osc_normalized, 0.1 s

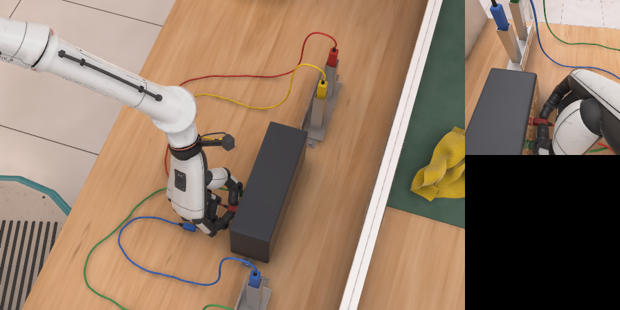R 743 -71 844, 58 15 -80, -39 -81 -44, 0, tips 21 51 154, 26 80 158, 9 64 89, -15 61 79, -32 59 72. Base. Camera 803 -784 2305, -4 50 -86, 100 4 -2

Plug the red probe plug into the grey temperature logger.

[-0.004, -0.004, 0.015, 0.000, 0.000, 0.000, 0.97, -0.001, -0.007, 0.000, -0.001, 0.006, 0.001, 0.000, 0.000, 0.000, 0.000, 0.000, 0.000, 0.000, 0.000, 0.000, 0.000, 0.000, 0.000]
